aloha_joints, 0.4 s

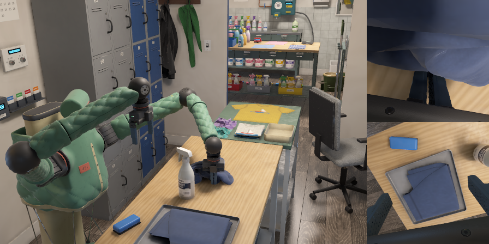R joints 132 43 -93 102 -54 108 -116, 629 -174 1254, 0 0 -100, 0 100 0, 110. L joints 119 44 -121 104 107 -75 -18, 776 231 865, 0 1 -100, 94 34 1, 5. Torso joints 461. Base. Camera 1472 -1411 1861, -44 83 -35, 89 46 -3
[2.077, 0.762, -2.120, 1.816, 1.870, -1.315, -0.306, 0.05, 2.309, 0.746, -1.627, 1.775, -0.940, 1.877, -2.027, 1.00, 0.461, 0.000, 0.000, 0.000]

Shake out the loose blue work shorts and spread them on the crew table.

[2.071, 0.761, -2.119, 1.811, 1.877, -1.316, -0.311, 0.00, 2.309, 0.746, -1.627, 1.774, -0.939, 1.878, -2.027, 1.00, 0.461, 0.000, 0.000, 0.000]
